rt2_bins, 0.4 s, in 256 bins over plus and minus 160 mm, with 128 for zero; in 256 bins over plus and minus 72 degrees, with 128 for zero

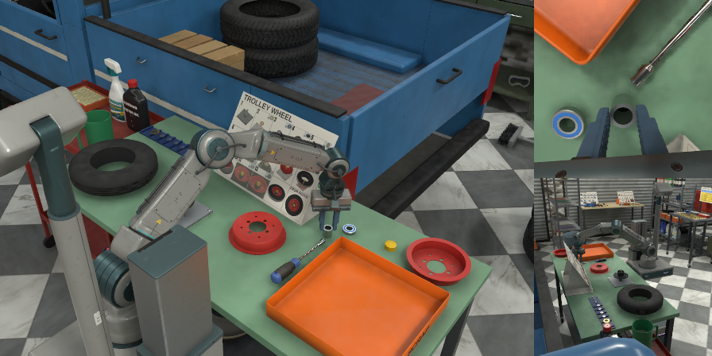R -138 -593 921, 0 0 -100, 71 71 0, 28. Base. Camera -786 462 1939, 53 -63 -57, -76 -65 1

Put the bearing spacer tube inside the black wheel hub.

0 172 151 169 128 128 128 200 128 128 128
